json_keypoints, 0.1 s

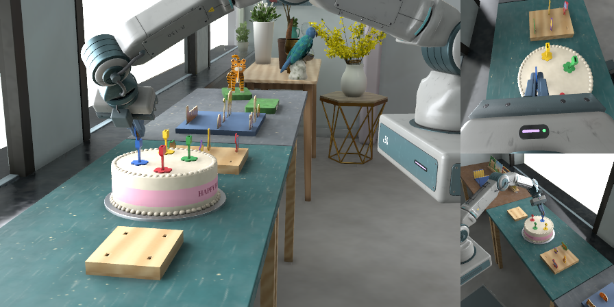R 693 -47 157, -17 -69 -70, -97 23 0, 2. Camera 596 1168 429, -7 -96 -26, -100 7 0
{"arm": {"points": [712.9, 36.0, 240.9, 703.6, -49.6, 156.6, 682.1, -44.4, 156.6]}}

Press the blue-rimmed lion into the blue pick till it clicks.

{"arm": {"points": [712.8, 35.3, 244.7, 702.6, -49.2, 159.5, 683.1, -44.5, 159.6]}}
